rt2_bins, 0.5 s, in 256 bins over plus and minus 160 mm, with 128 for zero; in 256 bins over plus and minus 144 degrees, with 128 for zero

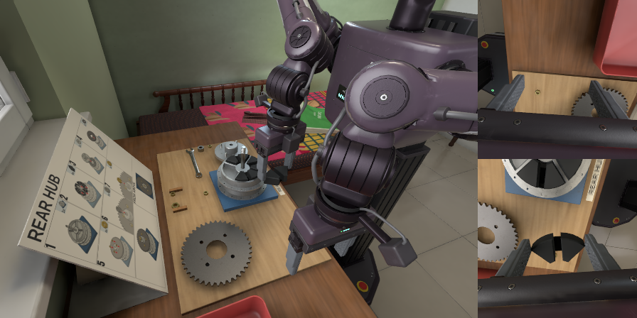R 386 68 173, 0 0 -100, -97 -24 0, 74. L 421 298 169, 0 0 -100, 100 1 0, 89. Base. Camera 633 459 552, -28 -74 -61, -94 34 2

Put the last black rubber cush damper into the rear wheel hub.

0 179 57 156 128 128 171 105 128 128 128 128 128 128 48 128 128 128
